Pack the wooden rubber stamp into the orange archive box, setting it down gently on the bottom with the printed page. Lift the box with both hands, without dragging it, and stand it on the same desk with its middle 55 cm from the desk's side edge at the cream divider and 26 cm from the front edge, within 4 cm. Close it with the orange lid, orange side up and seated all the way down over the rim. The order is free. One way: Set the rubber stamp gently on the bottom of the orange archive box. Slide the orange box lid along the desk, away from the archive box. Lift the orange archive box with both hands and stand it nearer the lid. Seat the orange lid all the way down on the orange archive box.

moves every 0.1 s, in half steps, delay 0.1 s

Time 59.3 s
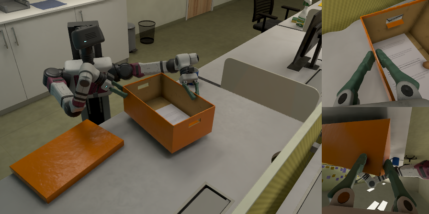C535 R459693551576563516480500598045e393714542 L546691535528556422411486457004e524691630

R506530501 L486528501
R506524501 L486522502
R506520501 L486516501
R506514501 L486510501
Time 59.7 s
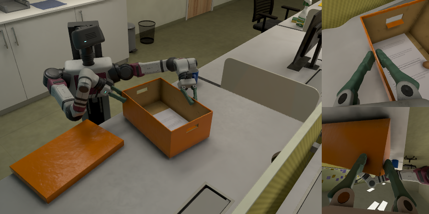C535 R458699551576563516479500598045e393720544 L546698536528556422411485458004e524690633

R508508501 L488504500
L488500500
hold
hold
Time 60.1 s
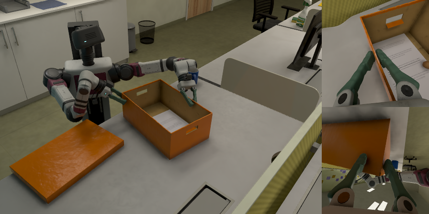C535 R458701551576563516479500598045e393721545 L546699536528556422411486458004e524690633

R502500502498500498513 L492496499
R498500502 L498498498500504502528
R498500502500498498500
hold
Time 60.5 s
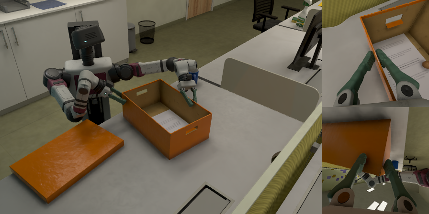C535 R458701551577562516479500598057e393721545 L546699535527556422410485459004e524691633

hold
hold
hold
hold
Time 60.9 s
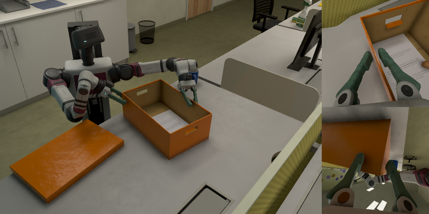C535 R458701551577562516479501598058e393722545 L546699535526556422410485459026e524691633

hold
hold
hold
R482496503 L502492500
R464490502 L502482502
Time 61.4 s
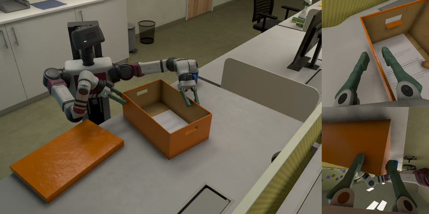C535 R457701551577562516479501598058e392722545 L546699535526557422410485459034e524691632

R448488493493500495500 L500472502
R436488481486500488500 L505466503
R431492468477502484500 L515460505498496500500
R429498458472504483500 L526458509496492501522
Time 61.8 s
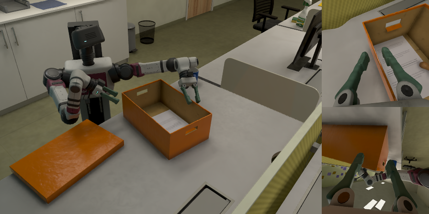C535 R443698547581557509481513597058e381723538 L548691536527556422410484458034e524690630

R424506461469506485500 L541464513496488501500
R421516466466506490500 L555472514494482503500
R420524472464506494500 L562482515492478503500
R420530476463508499500 L560488518492478503500
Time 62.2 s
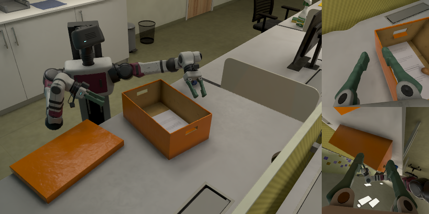C535 R428700540586551494486535593058e359728534 L557685539533554423415481450041e524690628

R425532479464510501500 L558488516492480503500
R432530482465510498500 L553490515494482501500
R442526484465508498500 L545494512496486501500
R449522487465508498500 L538494509496488501500
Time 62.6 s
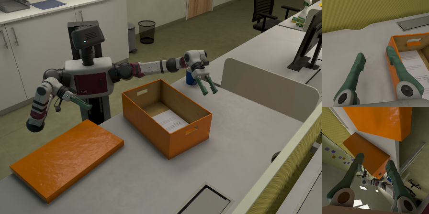C535 R412707536585545474493559580058e333732538 L569683542542551425423476440056e524690626

R455520486465508498500 L528496507
R458522483465508500500 L519498505498496500500
R457528475466510502500
R455534467466512504500 L502498502
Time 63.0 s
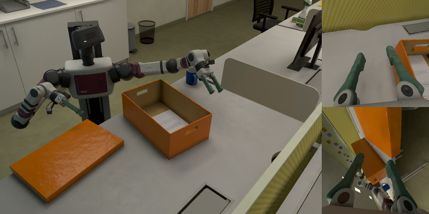C535 R402712533583536457498579562058e311733550 L575683543545550426426475437056e524690625

R452540460468516504500
R451544456468518504500
R454540458466516504500
R458532461466514504500
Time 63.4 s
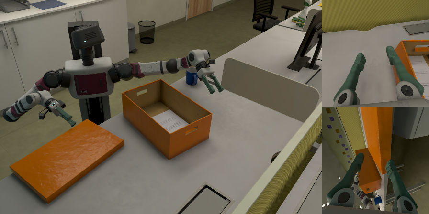C535 R390722523575523438501593537058e296735567 L575683544545550426426475437056e524690625

R464522468466514504500
R466514472468514502500
R469512473470512501500
R471512477472512503500
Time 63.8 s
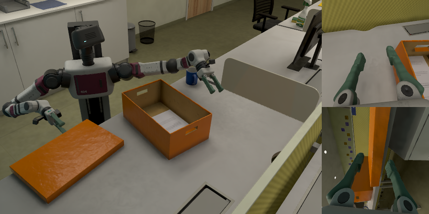C535 R383726516568508427502599513058e292737578 L575683544546550427426475437056e524690625

R476510480478510502500
R481508487484506501500
R491506494492504501500
hold
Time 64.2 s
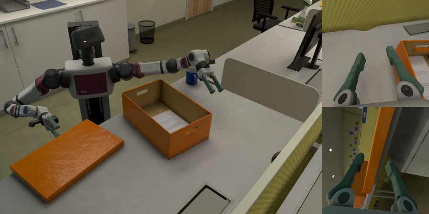C535 R379728513565500424500600500058e291739583 L575683544546550427426475437056e524690625

hold
hold
hold
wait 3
R507500493
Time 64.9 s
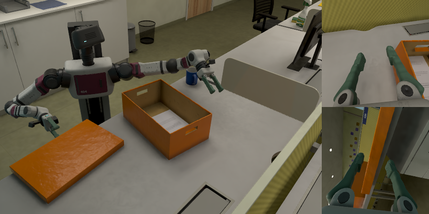C535 R379728513564500423500600500058e291739583 L575683544546550427426475437056e524690625

R514500485
R521500480
R524498477
R521500480
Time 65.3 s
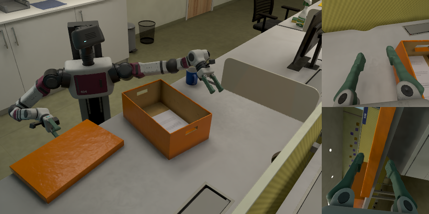C535 R382728509564500423500600500058e300749580 L575683544546550427427475437056e524690625

R515500483
R512500488
R510500490
R507500495
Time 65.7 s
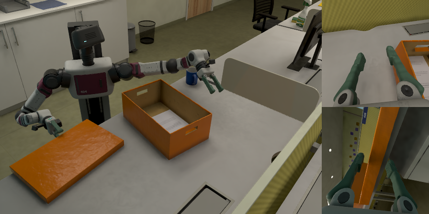C535 R386728506564500423500600500058e306754578 L575683544546550427427475437056e524690625

hold
hold
R498500500500500500467
hold
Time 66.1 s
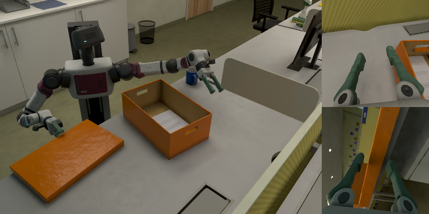C535 R386728506564500423500600500058e307754578 L575683544546550427426475437056e524690625

R500500500
hold
hold
hold
hold
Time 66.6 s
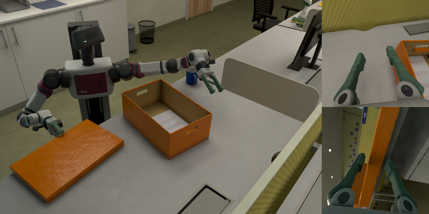C535 R386728506564500423500600500044e307754578 L575683544546550427426475437056e524690625

hold
hold
hold
hold
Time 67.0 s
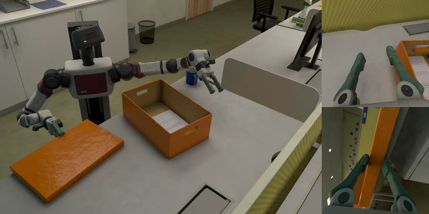C535 R386728506564500423500600500032e307754578 L575683544546550427426475437056e524690625

R500500500498500500490
hold
hold
hold
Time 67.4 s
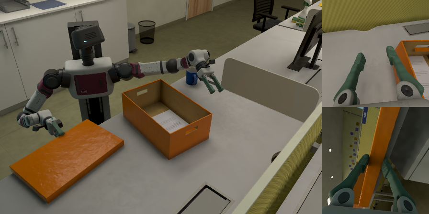C535 R386728505564500423500600500032e307754578 L575683544546550427426475437056e524690625

hold
hold
R500482500
R500464502
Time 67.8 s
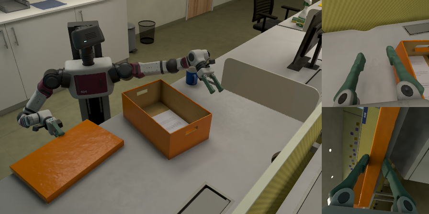C535 R386726505564500423500600500032e306753577 L575683544546550427426475437056e524690625

R507448505
R516436507498498498500
R518418509498490498500
R518404507498482500500
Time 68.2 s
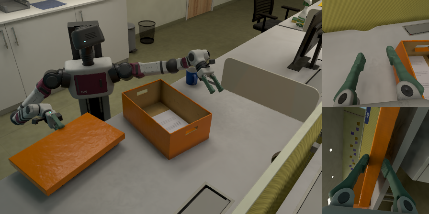C535 R389712507566500425500600500032e303741565 L575683544546550427427475437056e524690625

R517396505498478500500
R519394503498474500500
R527396505498470500500
R538404507498468500500
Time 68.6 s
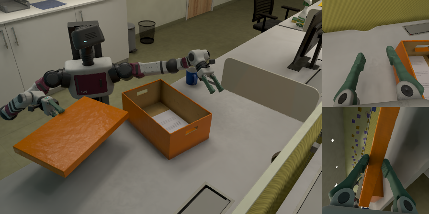C535 R394690508580502440497600501032e303724552 L575683544546550427426475437056e524690625

R555424512498466498500
R570448518498464498500
R581472520498464500500
R583488520498466500500
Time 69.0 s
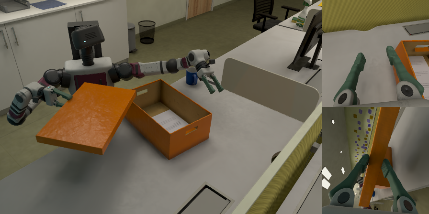C535 R411677512595503468496600499032e324725538 L575683544546550427427475437056e524690625

R584496517498466500500
R586498515500464502500
R588496515500464502500 L500500500
R592496514500464502500
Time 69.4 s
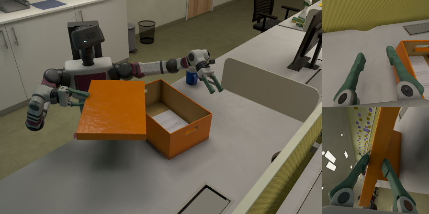C535 R428677515600504492495600498032e349727533 L575683544546550427427475437056e524690625

R598498515500466502500
R602496516500468502500
R602496516498470502500
R603498518498472502500
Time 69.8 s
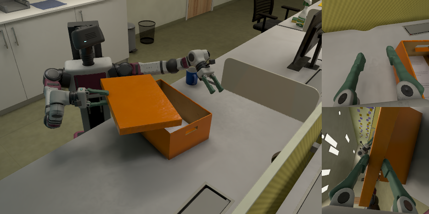C535 R450676518598507519494600496032e372720534 L575683544546550427427475437056e524690625

R601498518500474500500
R597500519500478500500
R584504517500484502500
R570510516500488502500
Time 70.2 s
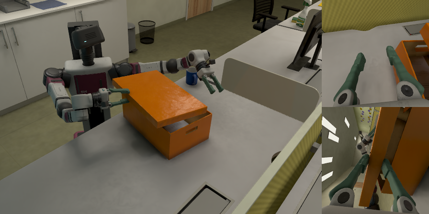C535 R474677524592508539493600494032e389707538 L575683544546550427427475437056e524690625

R551514511500494500500
R534516508
R514510501
R502504498
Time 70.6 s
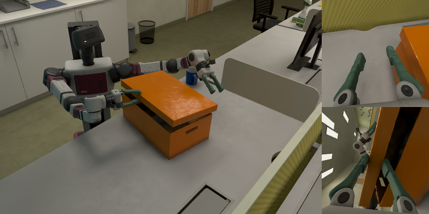C535 R480680526591508541493600494032e394703541 L575683544546550427427475437056e524690625

hold
R498498498502500500500
hold
hold
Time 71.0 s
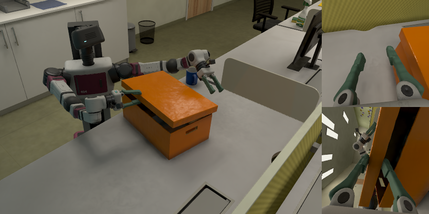C535 R480680526591508541493600495032e394703541 L575683543546550427426475437056e524690625

R498500500
R498502500500500500500
R498504500498500502500
R498506500498498502500
R498506500497498505500
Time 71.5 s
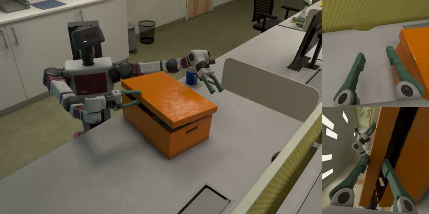C535 R480681526591510541492599494032e394703541 L575683544546550427426475437056e524690625

R498506500497500505500
R498506500497502505500
R498506498495500505500
R498502498497500505500
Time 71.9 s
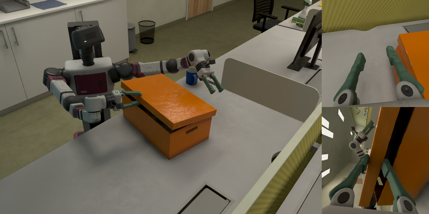C535 R480682525590516541487599491032e393701541 L575683544546550427427475437056e524690625

R496500499496500503500
hold
R498500498498500502512
hold
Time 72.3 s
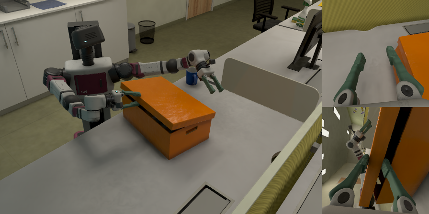C535 R479683525590518540485598489032e393700540 L575683544546550427427475437056e524690625

hold
hold
hold
hold
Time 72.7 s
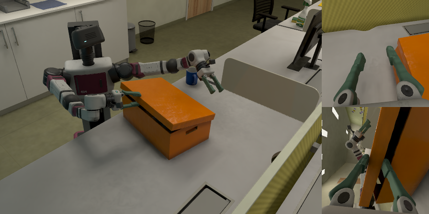C535 R479683525589519540484598489043e393700540 L575683544546550427426475437056e524690625

hold
hold
hold
R495500497
R489502494
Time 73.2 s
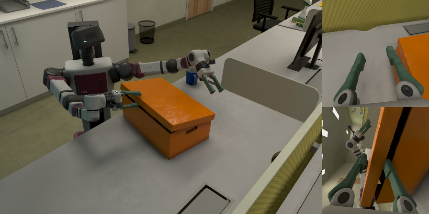C535 R479683525589519540484598489044e393700540 L575683544546550427427475437056e524690625

R488506492
R491512494
R493518497
R498524498
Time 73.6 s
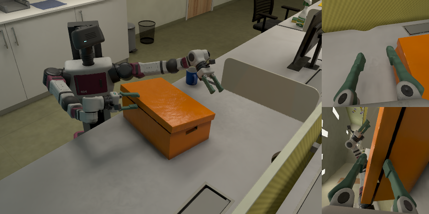C535 R477685523590519540484598489044e392703540 L575683544546550427426475437056e524690625

R500528500
R500530500
R500530500
R500530500
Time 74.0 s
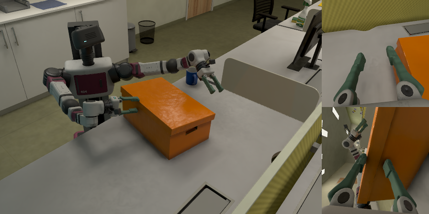C535 R477691523590519540484598489044e391708540 L575683544546550427426475437056e524690625

R500528502
R500522502
R500512500
hold
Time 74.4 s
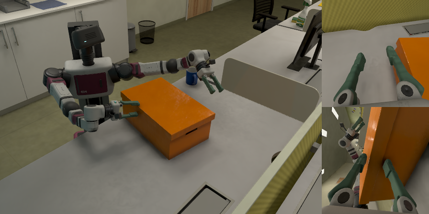C535 R477696523590519540484598489044e391711541 L575683544546550427427475437056e524690625

hold
hold
R486500492
R471498485500500500536
R453492476
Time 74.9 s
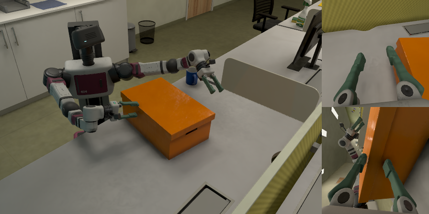C535 R474696522590519540484598489044e389712540 L575683544546550427427475437056e524690625

R441484468
R435478465
R437476467
R453478474
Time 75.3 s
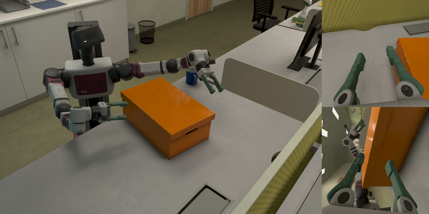C535 R461692514590519540484598489065e381710535 L575683543546550426426475437056e524690625

R469484483
R486492492
hold
R500500500
